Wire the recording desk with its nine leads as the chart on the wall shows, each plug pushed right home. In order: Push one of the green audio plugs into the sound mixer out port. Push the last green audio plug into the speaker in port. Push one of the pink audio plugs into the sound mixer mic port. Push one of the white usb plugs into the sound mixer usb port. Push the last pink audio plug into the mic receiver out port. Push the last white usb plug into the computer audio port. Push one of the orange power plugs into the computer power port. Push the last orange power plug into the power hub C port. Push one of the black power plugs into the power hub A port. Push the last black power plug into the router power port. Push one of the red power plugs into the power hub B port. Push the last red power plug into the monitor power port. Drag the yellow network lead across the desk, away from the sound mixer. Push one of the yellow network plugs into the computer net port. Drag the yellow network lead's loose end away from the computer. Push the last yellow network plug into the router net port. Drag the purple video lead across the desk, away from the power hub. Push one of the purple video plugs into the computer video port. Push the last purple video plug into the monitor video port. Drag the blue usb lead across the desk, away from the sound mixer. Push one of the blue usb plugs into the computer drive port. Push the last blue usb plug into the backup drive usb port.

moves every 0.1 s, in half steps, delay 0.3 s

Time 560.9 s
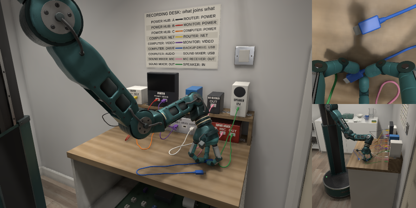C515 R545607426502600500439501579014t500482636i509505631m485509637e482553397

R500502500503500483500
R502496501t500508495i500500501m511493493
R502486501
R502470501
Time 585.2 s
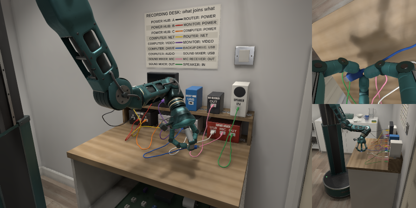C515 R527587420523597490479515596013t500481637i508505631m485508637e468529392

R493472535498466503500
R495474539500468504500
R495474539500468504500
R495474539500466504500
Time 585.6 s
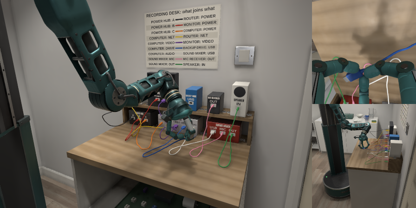C515 R525581426522597494455515588013t500481637i508505631m485508637e465529392

R497474540501466503500
R498474538501466503500
R498474538501468503500
R497474540500468504500
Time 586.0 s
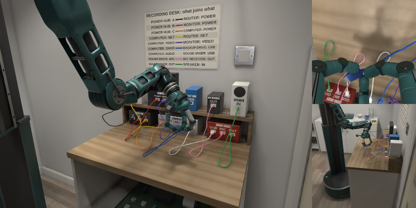C515 R524575436520598499433514573013t500481637i508505631m485508637e464529395

R497474540500466504500
R498476538500466504500
R500478539499466502500
R502480543501466503500
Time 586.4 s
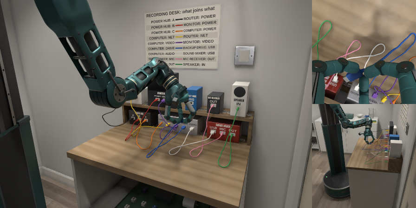C515 R523570443517598503420513558013t500481637i508505631m485508637e464528397

R504482544500468504500
R510484553500468504500
R519488565500466504500
R528492575501466503500
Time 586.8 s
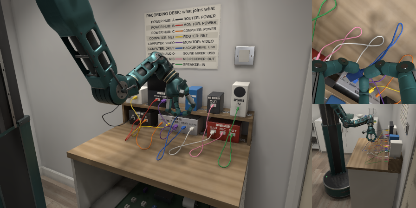C515 R523565451514599506408511537013t500481637i508505631m485508637e465526400

R531496577501468503500
R530500571501472503500
R527502560501478503500
R524508549500486500500
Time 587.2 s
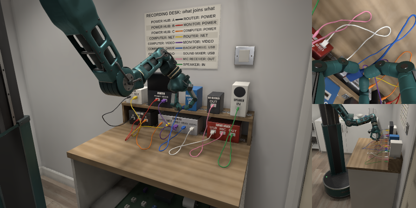C515 R526563464509599508401508514013t500481637i508505631m485508637e470521407

R522516541
R516516528
R508508514503500499500
hold
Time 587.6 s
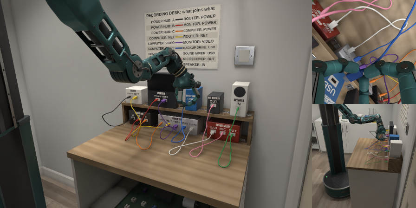C515 R533564478506599508400506497013t500481637i508505631m485508637e477510418

hold
R499498497500500500500
hold
R500500500
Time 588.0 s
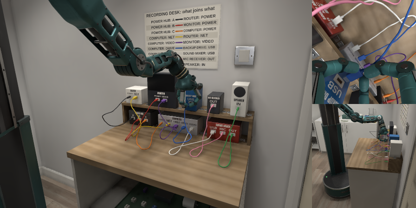C515 R534566481506599509400506497013t500481637i508505631m485508637e478508419

hold
hold
R500500500
R502500504
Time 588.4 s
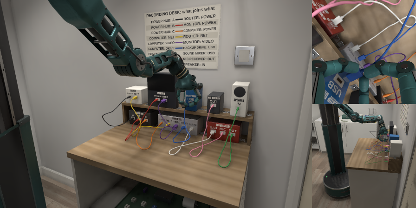C515 R534566481506599509400506497013t500481637i508505631m485508637e478508419

R505500508
R508500510498500499500
R508502510
R507500509
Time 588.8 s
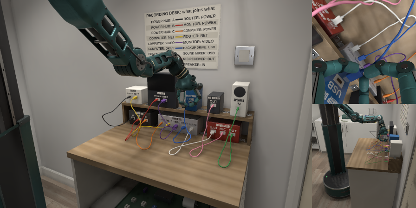C515 R534566481506599509400506497013t500481637i508505631m485508637e478507420

R503500507
R503500507
R501500505
hold
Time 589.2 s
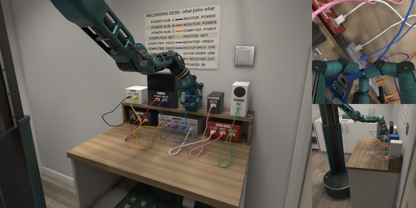C515 R536566483506599508400507497013t500481637i508505631m485508637e480504422

R501498503
hold
hold
R502496504504500498500
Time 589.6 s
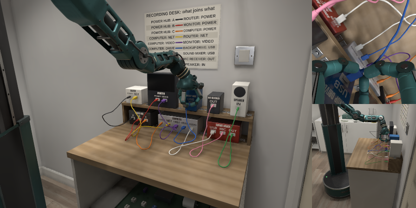C515 R536566484506599508400507497013t500481637i508505631m485508637e480503423

R502494504507500497500
R502492504509500496500
R501490503509500496500
R501494503507500497500
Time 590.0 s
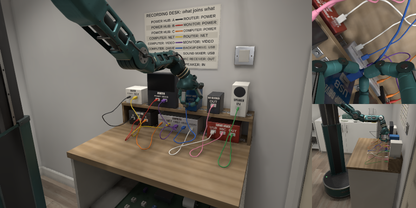C515 R536566484507599509400507497013t500481637i508505631m485508637e480504422

hold
hold
hold
hold
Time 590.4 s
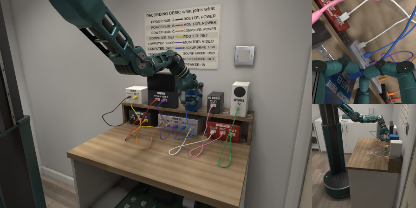C515 R536565484509599514401510497013t500481637i508505631m485508637e478507420

Rt500514491i493496496m518490487
Rt500521484i485491487m526485476
Rt500524481i483490484m529483471
Ri489494491m529483470
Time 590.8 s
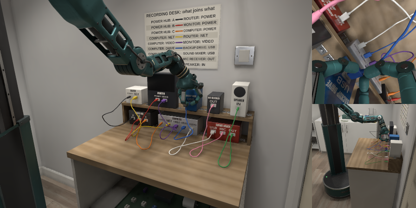C515 R536565484509599514401510497013t500481637i508505631m485508637e478508420

Rt500525480i497498501
Rt500525479i502501506
hold
Rt500525478i500500501
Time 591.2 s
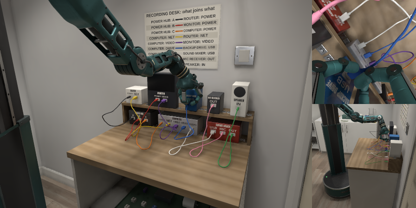C515 R536565484509599514401510497013t500481638i492495617m486508638e478508420

Ri499499498
hold
hold
hold
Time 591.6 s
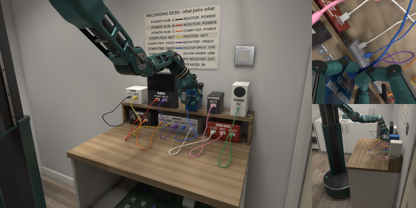C515 R536565484510599514401510498011t500481639i493496623m486508638e478508420

hold
Ri500500501
hold
R500498507502500497500
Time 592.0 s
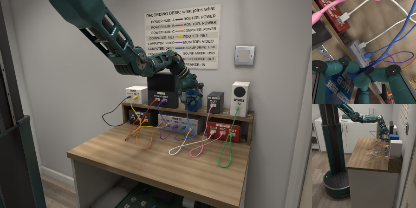C515 R536565484509599514401510498012t500481639i492496621m486508638e478508420

R499498509503500495500
R500498512506498494500
R500498516506498494500
R499498518506498494500
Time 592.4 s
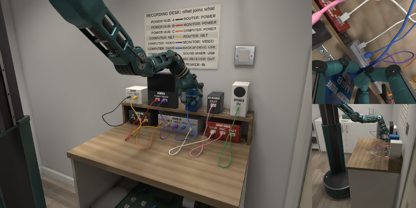C515 R536565484511598514401511498012t500481639i492496622m486508638e478508419

R500496519506498494500
hold
hold
hold
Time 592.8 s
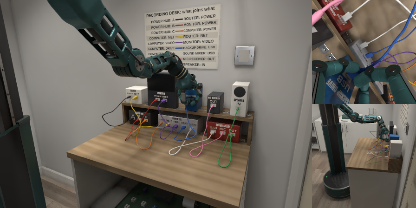C515 R536565485514598517401514498012t500481639i492496622m486508638e477509419

hold
R500494519
R498494522
R499492525
R499492525
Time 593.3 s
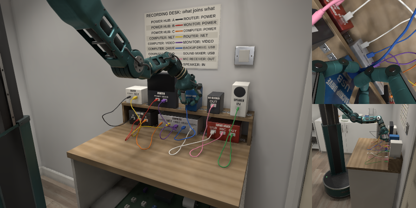C515 R536565485515597517401516498012t500481639i492496622m486508638e476510418

R499496525
R499502521
hold
hold
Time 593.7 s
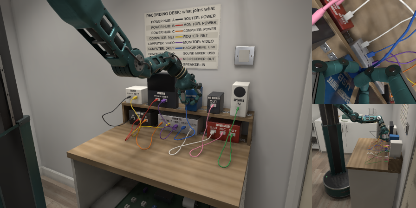C515 R537564486515597518401516498012t500481639i492496622m486508638e477509419

R497498517
hold
hold
Rt500525477i500500499m528484471
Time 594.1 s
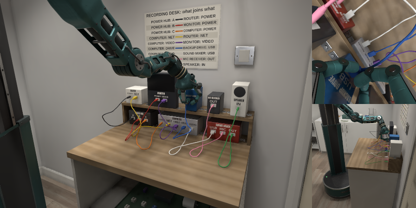C515 R537565486515597518401516498012t500481639i492496622m486508638e477508420

hold
hold
hold
hold
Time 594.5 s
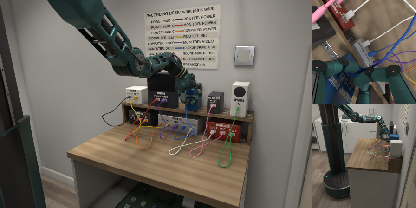C515 R537564486515597518401516498012t500481639i492496621m486508638e477508420

hold
hold
R499498521
hold
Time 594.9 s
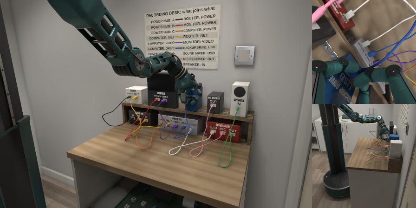C515 R537564486515597518401516498012t500481639i492496621m486508638e477508420

R500498523
hold
R500498523503498499500
hold
